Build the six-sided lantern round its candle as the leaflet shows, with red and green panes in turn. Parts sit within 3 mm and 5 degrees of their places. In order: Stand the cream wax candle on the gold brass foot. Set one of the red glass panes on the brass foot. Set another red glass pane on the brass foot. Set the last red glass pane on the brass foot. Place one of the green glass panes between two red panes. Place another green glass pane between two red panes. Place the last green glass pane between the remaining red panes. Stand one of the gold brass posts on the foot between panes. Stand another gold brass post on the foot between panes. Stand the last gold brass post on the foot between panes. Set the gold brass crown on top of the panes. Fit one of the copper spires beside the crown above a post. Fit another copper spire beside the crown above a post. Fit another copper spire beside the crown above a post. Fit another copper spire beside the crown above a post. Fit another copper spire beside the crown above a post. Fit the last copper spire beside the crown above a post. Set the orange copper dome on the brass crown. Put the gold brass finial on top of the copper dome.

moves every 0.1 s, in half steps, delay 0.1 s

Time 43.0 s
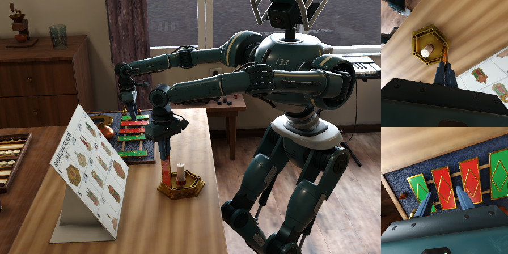C525 R432709722514599500500500400056e492654756 L472687588500600500423500436004e544618573

hold
L502504501
L500508500
L500510500
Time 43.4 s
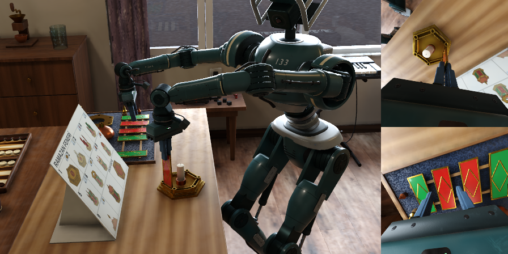C525 R432709722514599500500500400056e492654756 L472688589500600500423500436004e545617573

L500510500
L500510500
L500510500
L500508500
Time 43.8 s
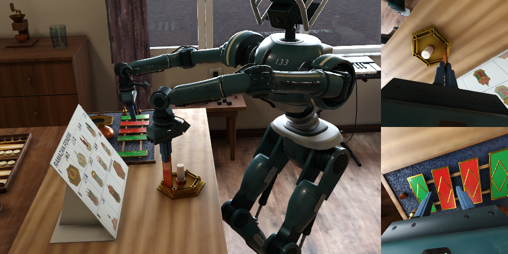C525 R432709722514599500500500400056e492654756 L472690589500600500423500436004e544618573

L500508500
L500508500
L500500500
hold
